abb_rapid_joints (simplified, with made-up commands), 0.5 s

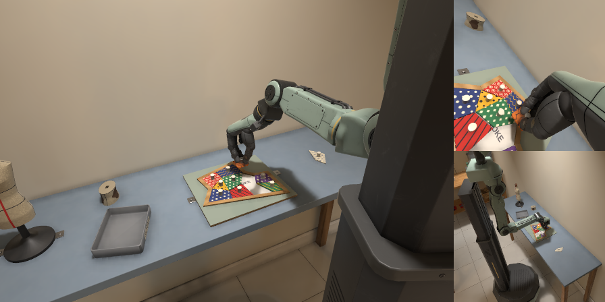R joints -25 -10 101 17 -57 -28, 424 233 77, 0 0 -100, 66 75 0, 5, tips 19 42 149, 30 66 150, 8 65 150, -13 48 76. Torso joints 831. Base. Camera -335 251 552, 86 3 -51, 1 -100 -5
MoveAbsJ [-24.8,-10.3,101.2,16.7,-57.5,-28.5], v10, fine, tool0;
g_MoveTo 4.6;
Set_thumb [19.4,41.5,148.8];
Set_index [30.5,65.6,150.5];
Set_middle [8.2,64.9,149.8];
Set_ring [-13.5,48.4,76.3];
Set_torso [830.9];
Set_base [0.0,0.0,0.0];

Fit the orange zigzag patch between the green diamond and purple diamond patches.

MoveAbsJ [-16.3,-4.1,94.3,34.8,-76.6,-70.8], v150, fine, tool0;
g_MoveTo 1.1;
Set_thumb [19.5,44.1,148.1];
Set_index [30.1,64.1,150.0];
Set_middle [8.2,63.9,149.4];
Set_ring [-13.5,48.4,76.2];
